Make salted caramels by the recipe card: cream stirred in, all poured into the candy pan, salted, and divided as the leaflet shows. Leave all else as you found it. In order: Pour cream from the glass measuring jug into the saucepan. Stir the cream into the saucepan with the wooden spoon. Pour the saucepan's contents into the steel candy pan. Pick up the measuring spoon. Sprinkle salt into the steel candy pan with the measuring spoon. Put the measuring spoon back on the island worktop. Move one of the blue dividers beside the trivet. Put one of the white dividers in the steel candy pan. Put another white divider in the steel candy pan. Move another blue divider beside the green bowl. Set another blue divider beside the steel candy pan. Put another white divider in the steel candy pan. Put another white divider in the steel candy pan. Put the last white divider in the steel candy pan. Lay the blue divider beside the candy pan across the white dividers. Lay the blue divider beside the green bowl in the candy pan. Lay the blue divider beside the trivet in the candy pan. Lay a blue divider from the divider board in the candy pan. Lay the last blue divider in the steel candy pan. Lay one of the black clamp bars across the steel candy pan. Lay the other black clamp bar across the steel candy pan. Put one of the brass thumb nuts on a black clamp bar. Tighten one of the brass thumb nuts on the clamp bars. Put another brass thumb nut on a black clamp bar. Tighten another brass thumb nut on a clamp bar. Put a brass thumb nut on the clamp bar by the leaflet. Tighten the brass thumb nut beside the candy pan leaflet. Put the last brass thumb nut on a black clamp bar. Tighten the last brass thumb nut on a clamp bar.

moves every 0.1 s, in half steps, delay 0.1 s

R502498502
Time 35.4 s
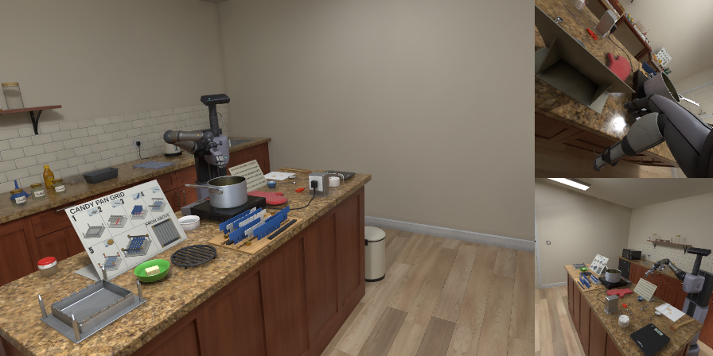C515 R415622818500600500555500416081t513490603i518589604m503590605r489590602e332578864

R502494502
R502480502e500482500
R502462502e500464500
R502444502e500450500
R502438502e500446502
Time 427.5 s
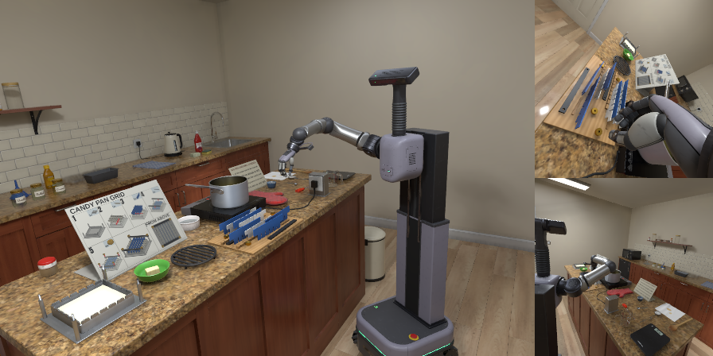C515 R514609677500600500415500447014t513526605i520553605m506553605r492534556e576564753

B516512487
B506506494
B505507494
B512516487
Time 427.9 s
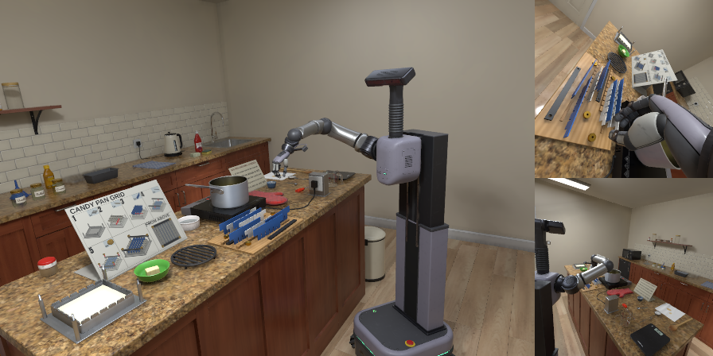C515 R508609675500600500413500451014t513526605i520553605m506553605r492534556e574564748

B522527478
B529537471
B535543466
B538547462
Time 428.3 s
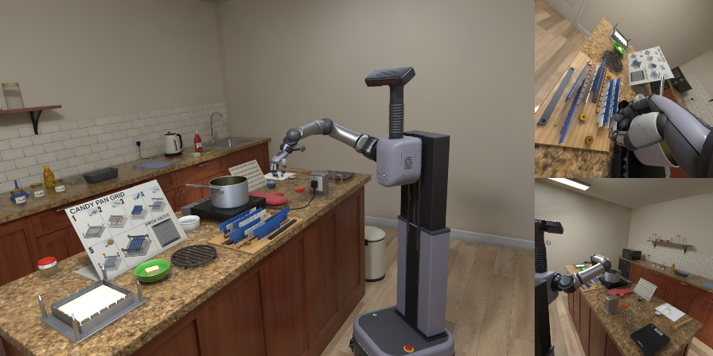C515 R505609672500600500410500456014t513526605i520553605m506553605r492534556e573564740

B540548460
B539547461
B536544464
B530538469
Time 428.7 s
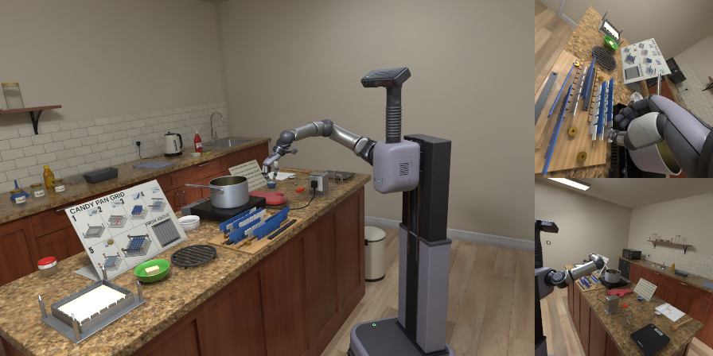C515 R495609665500600500406500467014t513526605i520553605m506553605r492534556e571564725

B524530475
B516521483
B508510492
hold
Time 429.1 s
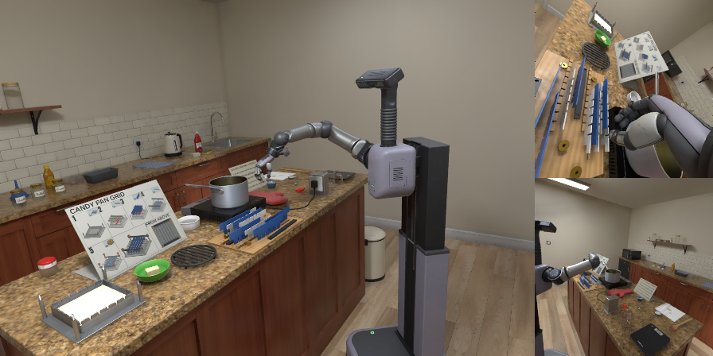C515 R488609660500600500403500474014t513526605i520553605m506553605r492534556e569564715

hold
hold
hold
hold
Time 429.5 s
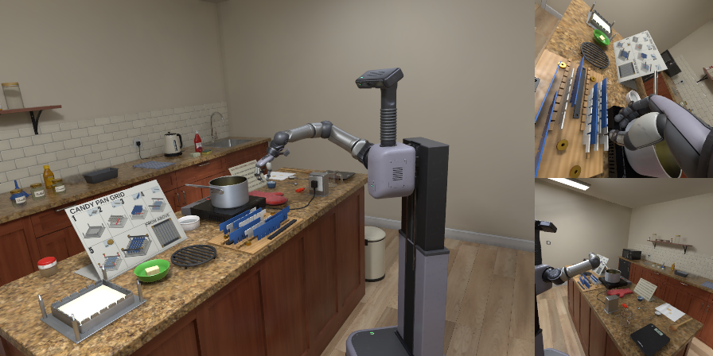C515 R488609662500600500403500475014t513526605i520553605m506553605r492534556e569564715

hold
hold
hold
B502503500
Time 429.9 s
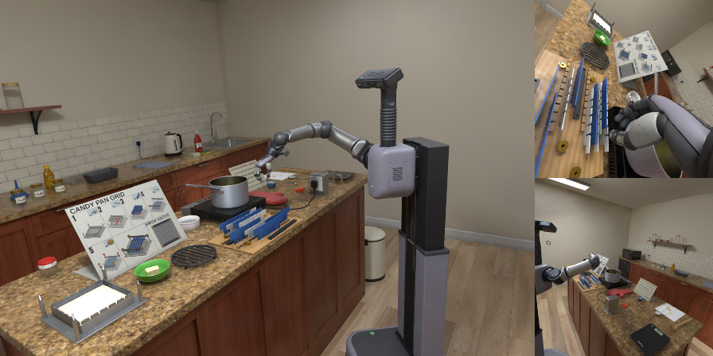C515 R488609661500600500403500474014t513526605i520553605m506553605r492534556e569564714

B506511500
B512521500
B517531500
B522540501
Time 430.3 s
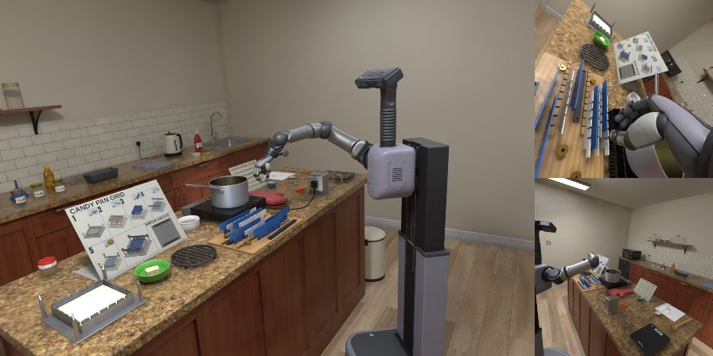C515 R486609657500600500403500474014t513526605i520553605m506553605r492534556e567564710

B525547501
B528551501
B531555501
B532557500
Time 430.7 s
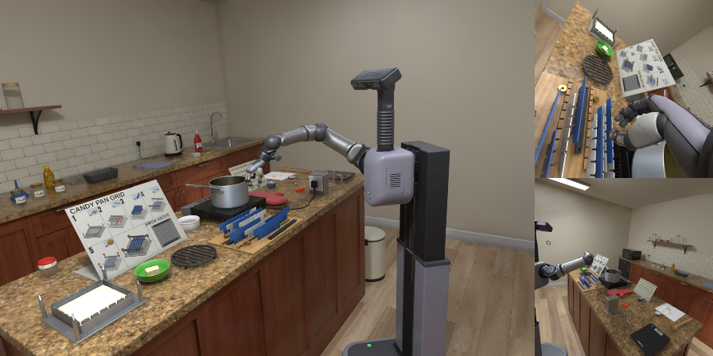C515 R477609635500600500403500474014t513526605i520553605m506553605r492534556e557564689

B532558500
B531556501
B529552501
B525546501
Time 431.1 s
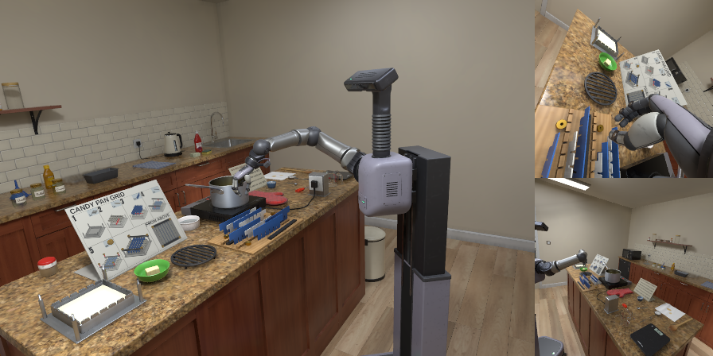C515 R465609609500600500403500474014t513526605i520553605m506553605r492534556e546564663

B522540500
B518532500
B512522500
B506512501
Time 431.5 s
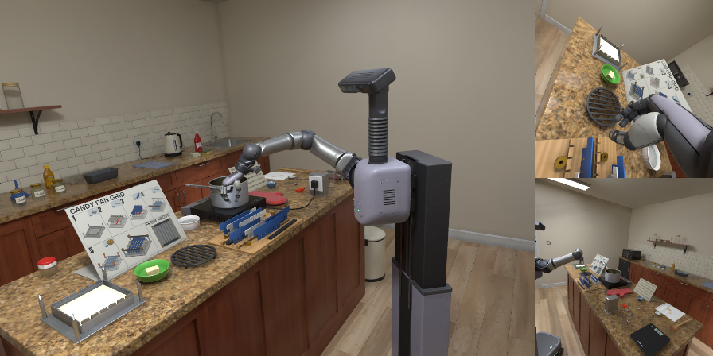C515 R456609590500600500403500474014t513526605i520553605m506553605r492534556e537564645

hold
hold
hold
hold
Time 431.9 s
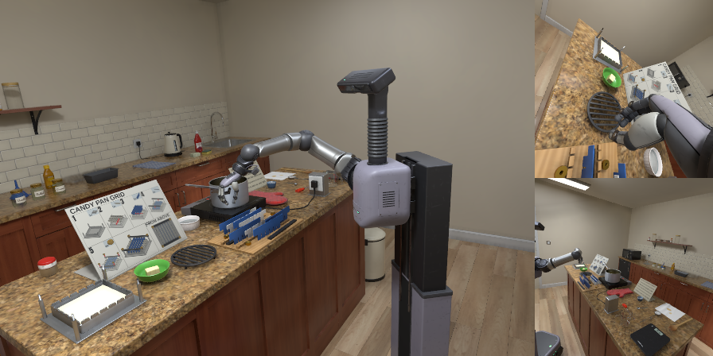C515 R455609587500600500403500474014t513526605i520553605m506553605r492534556e536564642

hold
hold
hold
hold
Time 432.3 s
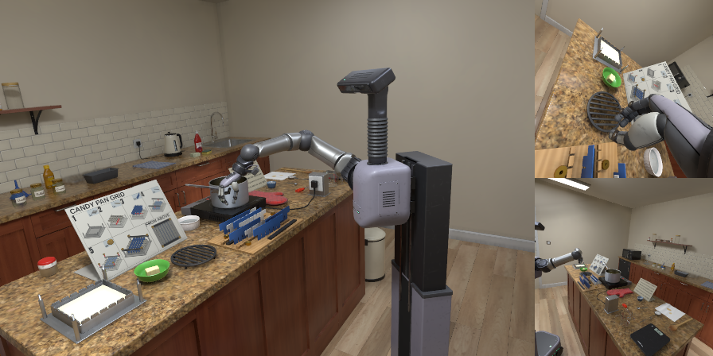C515 R455609587500600500404500474014t513526605i520553605m506553605r492534556e536564641

R510524523502524504500
R519548548501550508500
R527566565501566510500
R529568569501570512500e519522526
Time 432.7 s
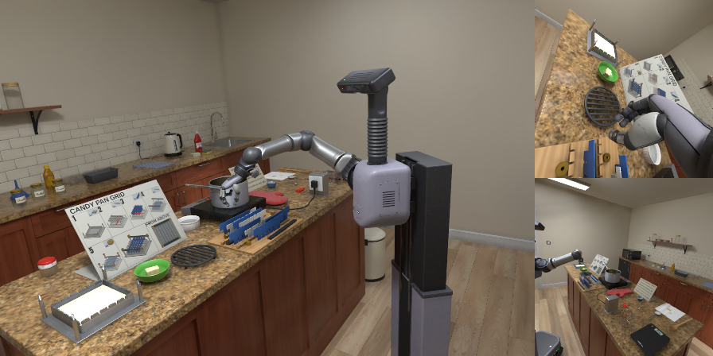C515 R456613591498600501401498487014t513526605i520553605m506553605r492534556e538565643

R527570569503570512500e510526519
R525570567503572512500
R523568565503568510500
R522560559503562510500
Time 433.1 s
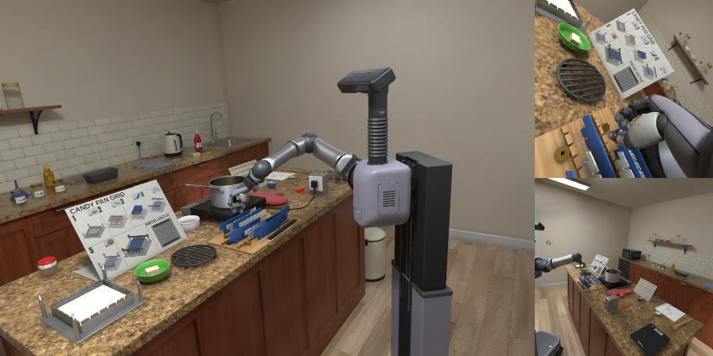C515 R461626604492600504405491530014t513526605i520553605m506553605r492534556e541568647

R516542542501544508500
R510524523502526504500
R505510509
hold
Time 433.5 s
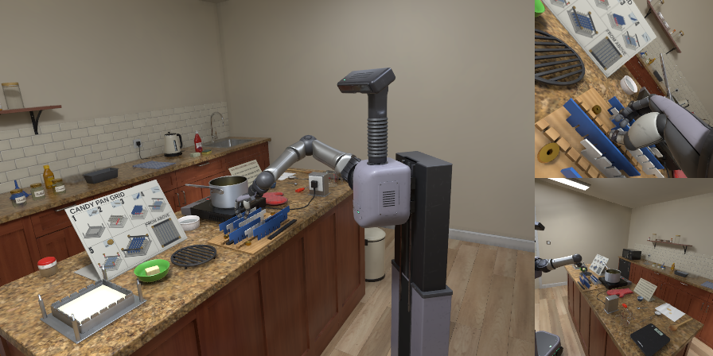C515 R463634613488599508419486557014t513526605i520553605m506553605r492534556e539571648

hold
hold
hold
hold
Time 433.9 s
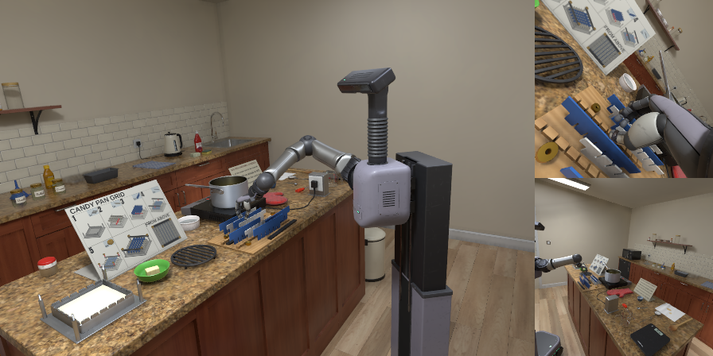C515 R464635614489599508420486558014t513526605i520553605m506553605r492534556e539571647

hold
hold
Rt500503499m499499500r500500499
Rt500508498i500497499m499497499r500500498
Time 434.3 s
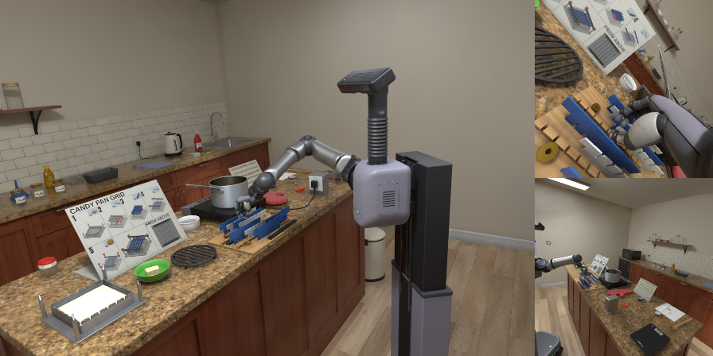C515 R464635614489599508419486558014t513526605i520553605m506553605r492534556e539571647

Rt500503499i500499500m500499500r500500499
Rt501507498i500497499m500498499r500500499
Rt501511496i499495498m500495498r500500498
hold
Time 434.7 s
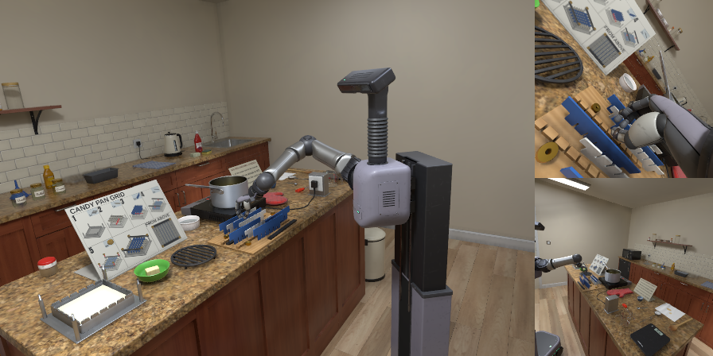C515 R464635614489599508419486558007t513532603i520551605m505551604r492534555e539571647

Rt500506498i499497499m500497499r500500498
Rt499489504i501504502m500504502r500500502
Rr500500503
hold
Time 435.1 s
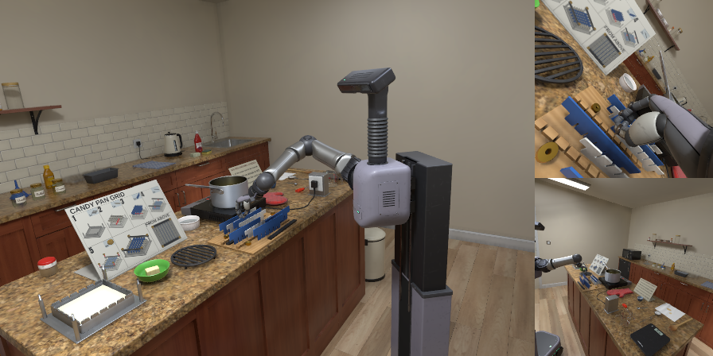C515 R464635614489599508419486558000t513537602i519548604m505547603r492534553e539571647

hold
hold
R498522502t500499500
R495546508
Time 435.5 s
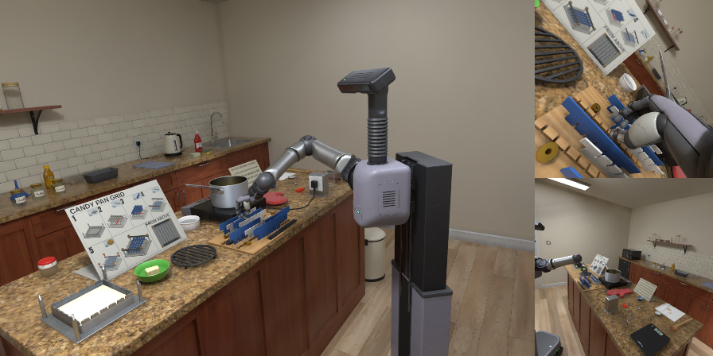C515 R464635614489599508419486558010t513528605i520551605m505551605r492534555e539571647

R495554508500502500500
R498546504
R500534500
R502526498
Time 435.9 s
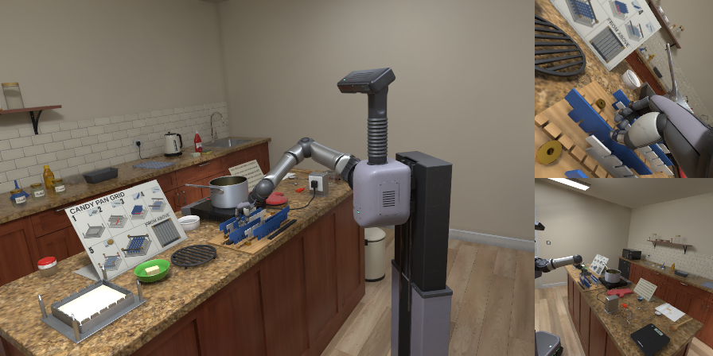C515 R463643615489599508420486558011t513528604i520551605m505551605r492534555e537573646

R502516498
hold
hold
hold
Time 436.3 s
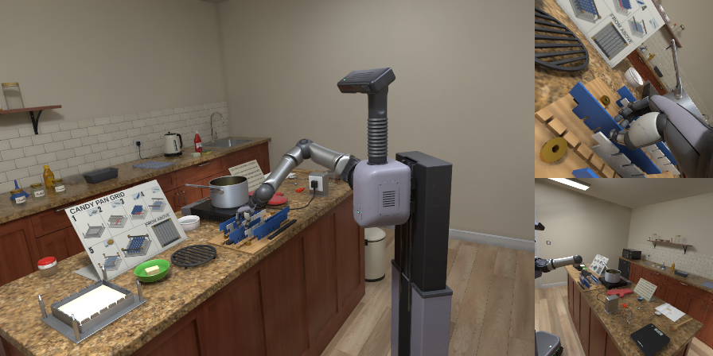C515 R463647615489599508420486558011t513528604i520551605m505551605r492534555e536574646

Rt500504500i500496500m500497500
Rt500505500i500495500m500496500
Rt500505500i500495500m500496500
Rt500505500i500495500m500496500
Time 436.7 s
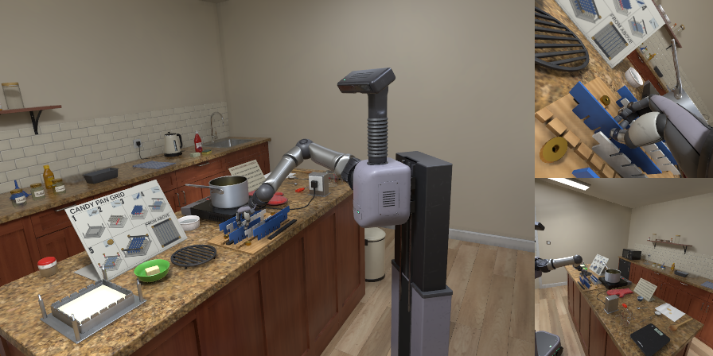C515 R463647615489599508420486558006t513530605i520548605m505549605r492534555e536574646

Rt500505500i500495500m500496500
Rt500500499i500497500m500495500
Rt501513495i498494497m500496497r500500499
Rt503525488i497489494m499491494r500500497
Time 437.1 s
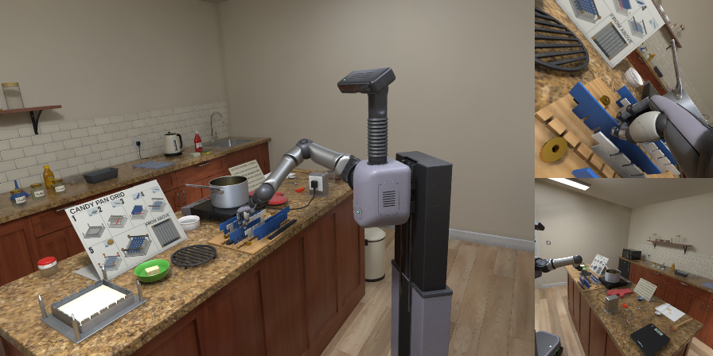C515 R463647615489599508420486558000t513532605i521545606m505545606r492534555e536574646

Rt505534481i496485492m499487491
Rt505532482
Rr500500498
Rt505530483i497484492r500500498
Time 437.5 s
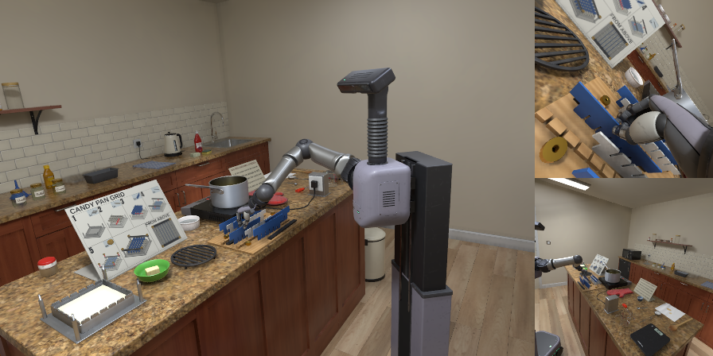C515 R463647615489599508420486558000t512535604i519545605m504545605r492534553e536574646

R500494498r500500498
R500478498
R500456498r500500498e515494510
R502428498
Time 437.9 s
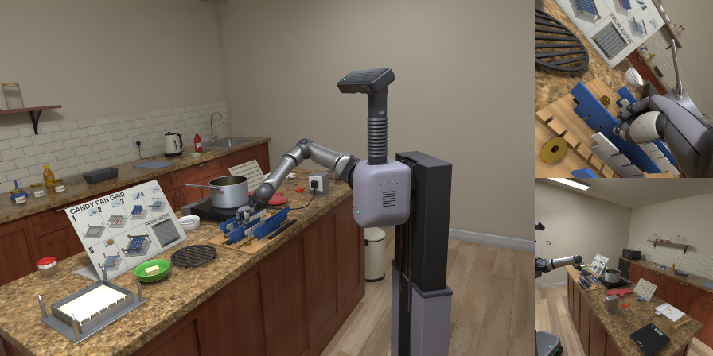C515 R463646615489599508420486558000t512535604i520544605m504545605r492534550e536574646

R501408494
R494400477r500501498
R483408454
R468438424500498500500
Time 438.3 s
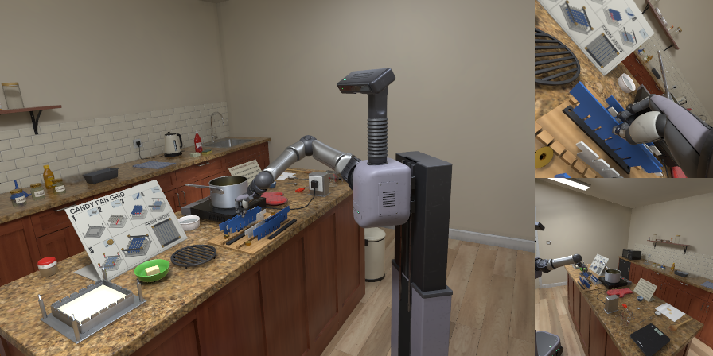C515 R462632614489599508420486558000t512535604i520544605m504545605r492534549e539570647

R456468401e437470427
R450492386r500501499e427482412
R448498382e428490404
R450498382e434496398
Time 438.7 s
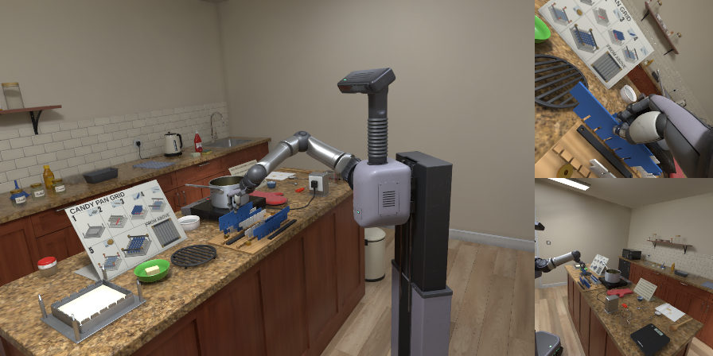C515 R455624599489599508420486558000t512535604i520544605m504545605r492535547e530564635

R450498382500498500500e441502395
R452498382e447510392
R452504382e455518391
R455526391e461532393
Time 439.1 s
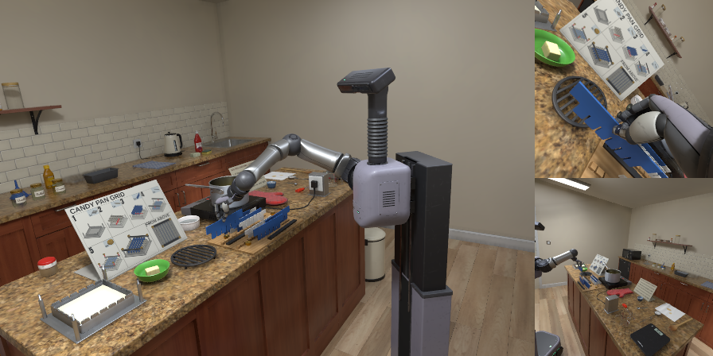C515 R446624578489599508419487557000t512535604i520544605m504545605r492536547e518564616

R460552403e464548400
R471578429e472560423
R481590454
R490572477
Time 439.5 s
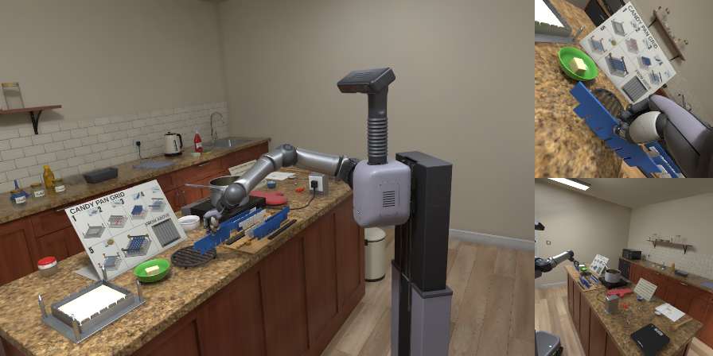C515 R438632560490599508419487557000t512535604i520544605m504545605r492536547e512572598

R497540490500498502500
hold
hold
hold
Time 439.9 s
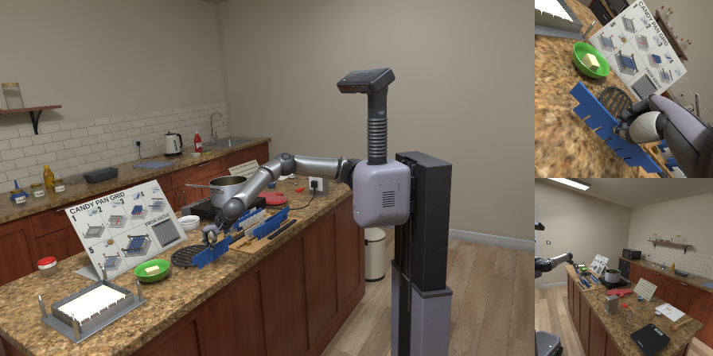C515 R437642557489599508419487557000t512535604i520544605m504545605r492536547e510577593

hold
hold
hold
R502498498
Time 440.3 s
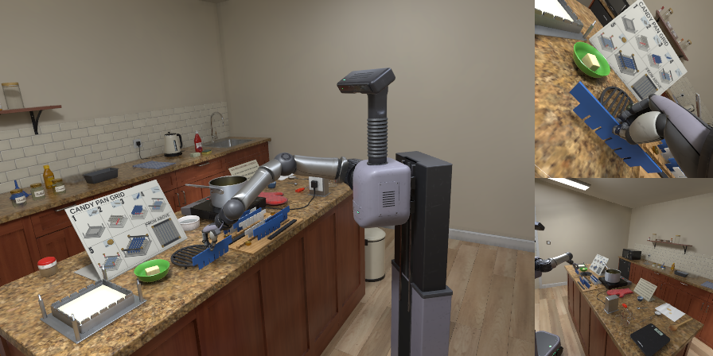C515 R437642557489599508419487556000t512535604i520544605m504545605r492536547e510577593

R502510498500502500500
R502532498498504498500
R502538498
R502526498498502498500i496483491m500486491
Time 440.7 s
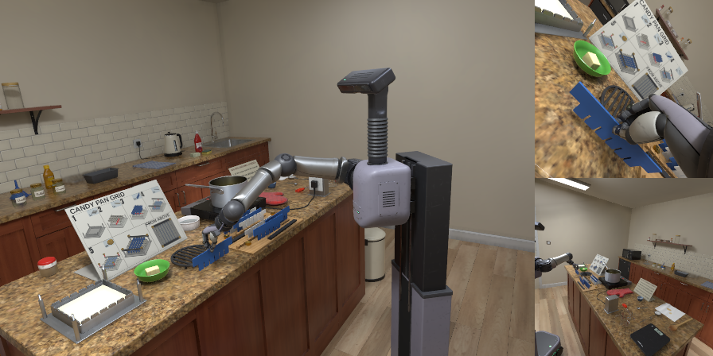C515 R437644557490599507419487557000t512535604i520544605m504545605r492536547e510579593

hold
hold
hold
hold
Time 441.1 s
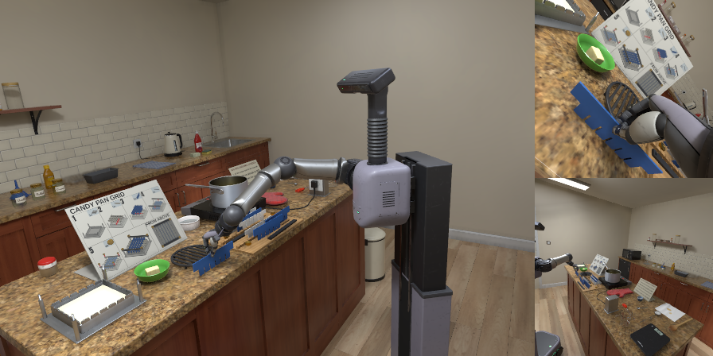C515 R437648557491599507420489558000t512535604i518544605m505545604r492536547e510581592

hold
R502498498
R502502498
R502506498
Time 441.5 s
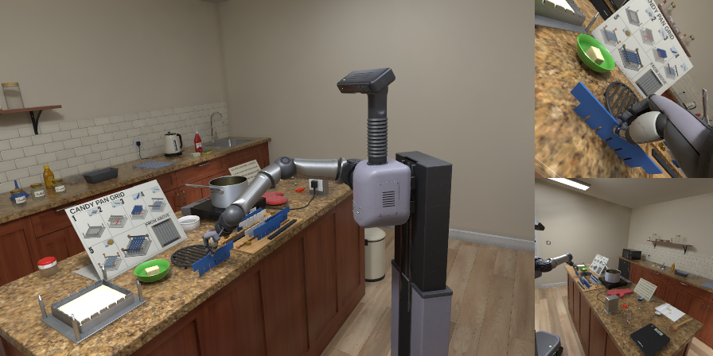C515 R437648557491599507420489558000t512535604i518544605m505545604r492536547e510581592

R502506498
R502504498
hold
R504500500
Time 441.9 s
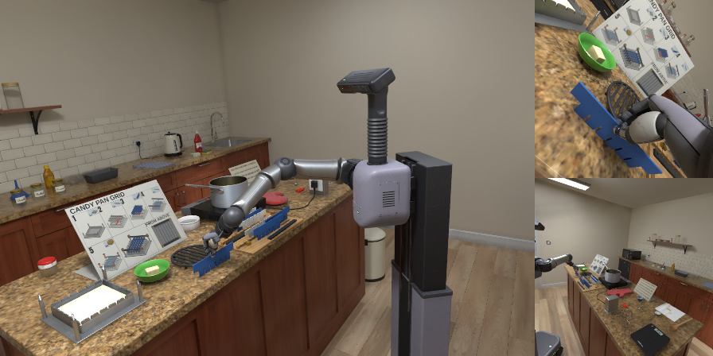C515 R437649556491599507420489558000t512535604i518544605m505545604r492536547e510581591

R502500500
R502502500
hold
R502502498
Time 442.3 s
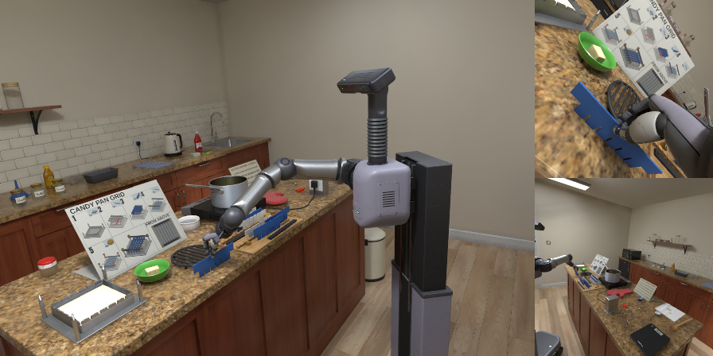C515 R437650557491599507420488558000t512535604i518544605m505545604r492536547e510582591

hold
R502504498
R502498498
hold
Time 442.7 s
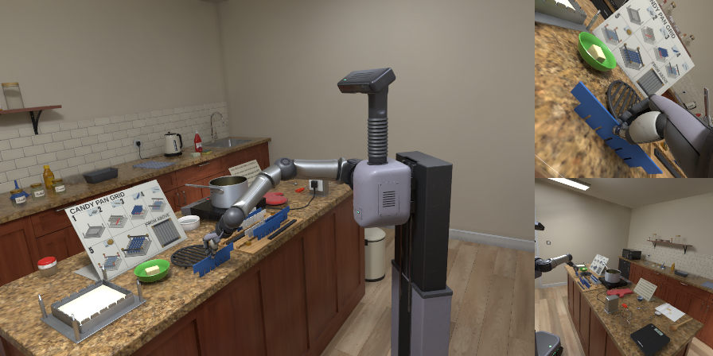C515 R437650556490599507420488558000t512535604i518544605m505545604r492536547e510582591

hold
hold
hold
hold
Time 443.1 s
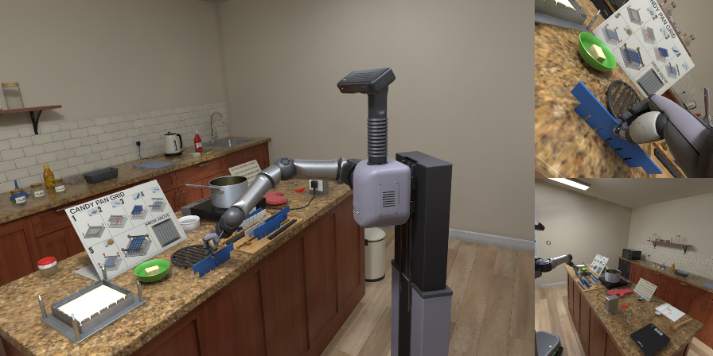C515 R437650556491599507420488558000t512535604i518544605m505545604r492536547e510582591

Rt502519492i499490496m499491496
Rt500503499i500498499m500498499
Rt500499500i500501500m500501500
Rt500498500i500502500m500502500
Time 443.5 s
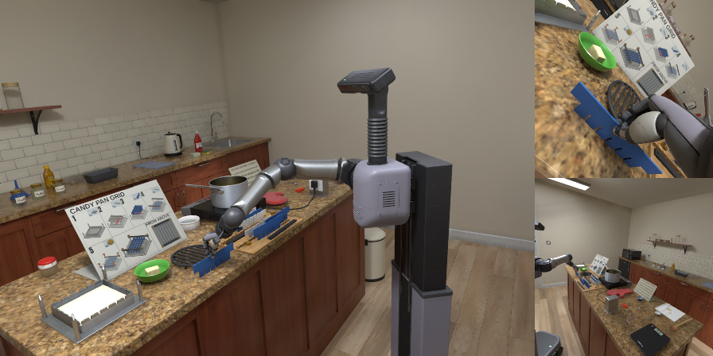C515 R437650556491599507420488558000t512534604i519545605m505545605r492536547e510582591

Rt500497500i500503500m500504500
Ri500504500
Rt500498500i499503500
Rt501498500i500502500r500499504
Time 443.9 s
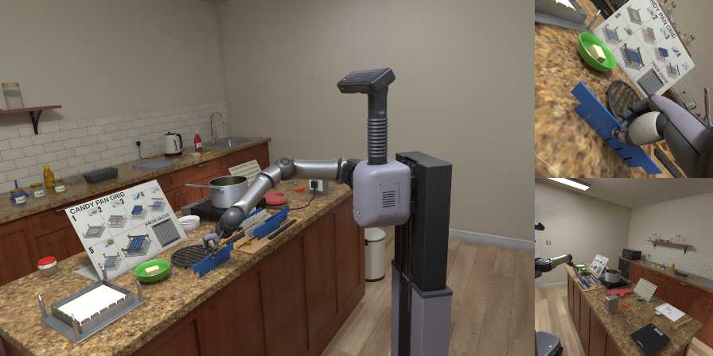C515 R437650556491599507420489558005t512531604i519548605m506549605r492536547e510582591

Rt501498500i501501500m500501500r500498505
Rr500498506
Rr500499505
Rt500499500
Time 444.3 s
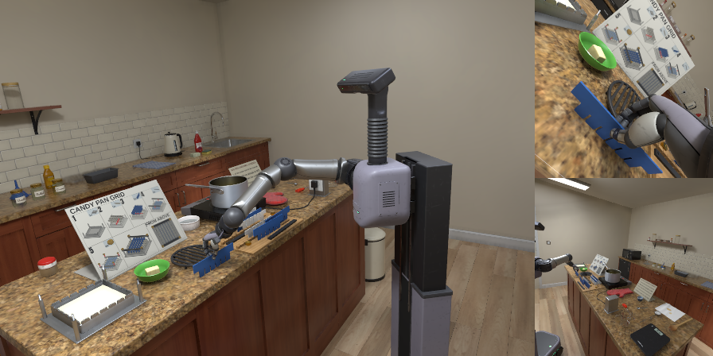C515 R437650556491599507420488558009t512529604i519550605m506550605r492534551e510582591

Rr500500502
hold
Rr500500501
hold
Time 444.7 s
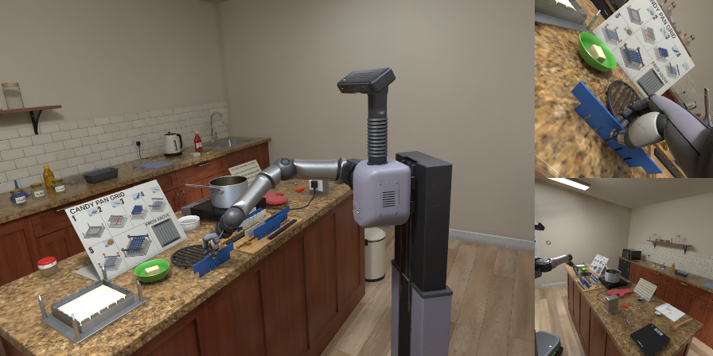C515 R437650556491599507420488558010t512528605i519550605m506550605r492534555e510582591

hold
hold
R502488500t500498500i501502500m500502500
R504474502
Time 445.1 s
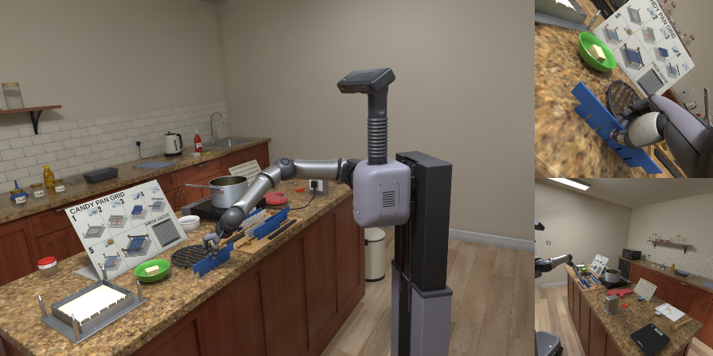C515 R437650556491599507420488558010t512528605i519550605m506550605r492534555e510582591

R511450511
R519436526i500501500
R536446556
R552466582e524454597
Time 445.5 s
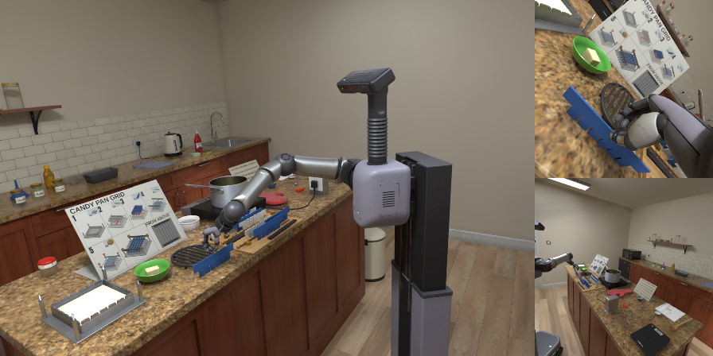C515 R438643558490599507420488558014t512526605i520552605m506552605r492534556e511576595

R560484599502498500500e531464610
R563490603e539470611
R563492603e545474605
R564492601e553480604
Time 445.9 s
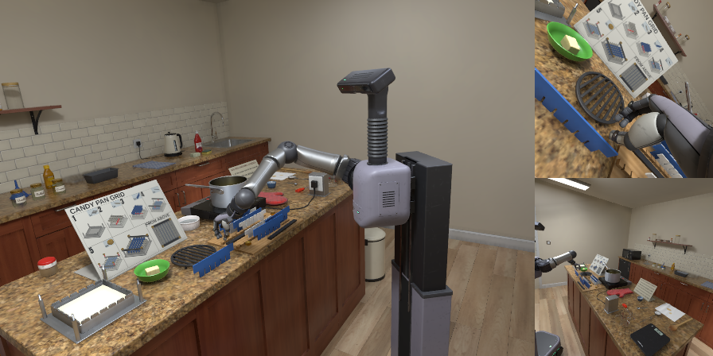C515 R447638575490599507419487557014t512526604i520553605m506552605r492534556e516569613

R562492601502500500500e559488603
R562490601502498500500
R563490603
R563492603
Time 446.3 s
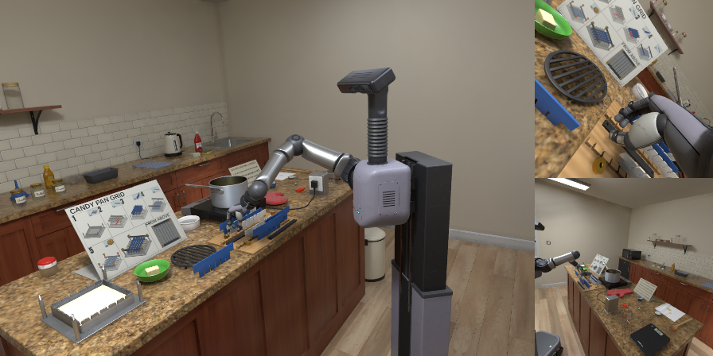C515 R458637594489599508419487557014t512526604i520553605m506552605r492534556e526566632

R564492601
R562492599502500500500e599544591
R558492597502498500500
R555494588
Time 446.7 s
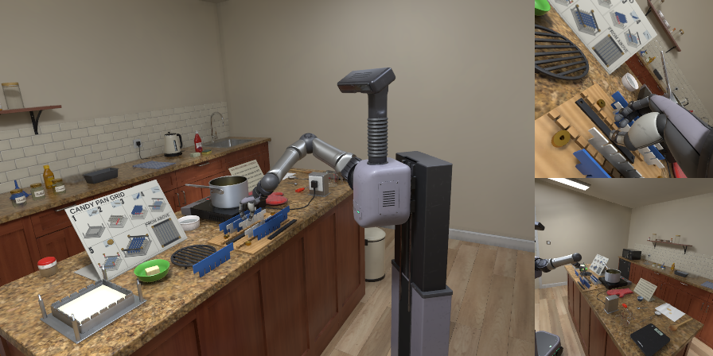C515 R469636613489599508418486556014t512526604i520553605m506552605r492534556e542570649

R540494561
R523496533
hold
hold
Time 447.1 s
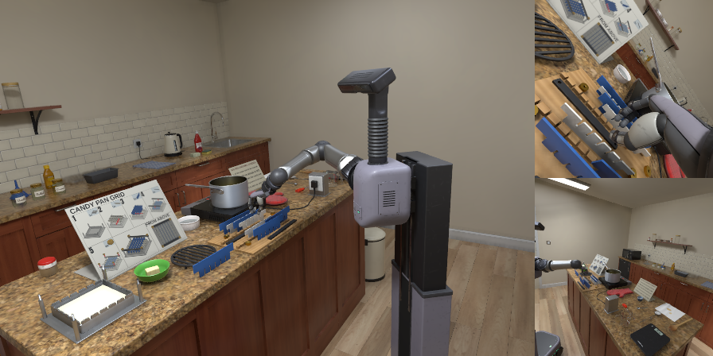C515 R477635626489599508418486555014t512526604i520553605m506552605r492534556e557581659

hold
hold
hold
R498526500500500502500
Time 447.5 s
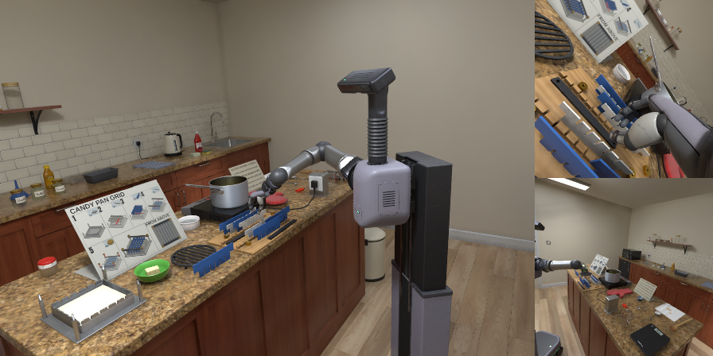C515 R477635626489599508418486555014t512526604i520553605m506552605r492534556e557581659

R498550500
R498560500
R498548500
R500536498
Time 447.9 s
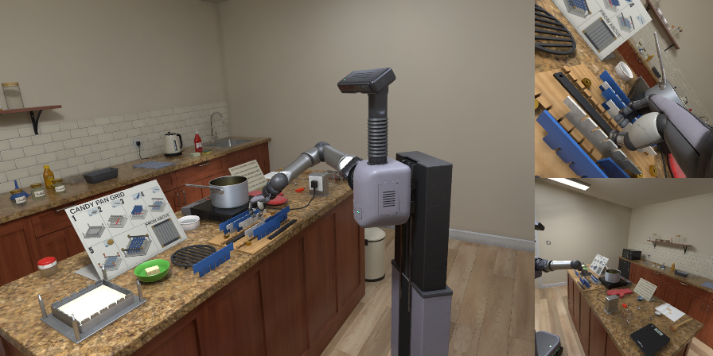C515 R477642626488599508418486555014t512526604i520553605m506552605r492534556e556581659

R500530498
R502528498
R500526498
R500518498
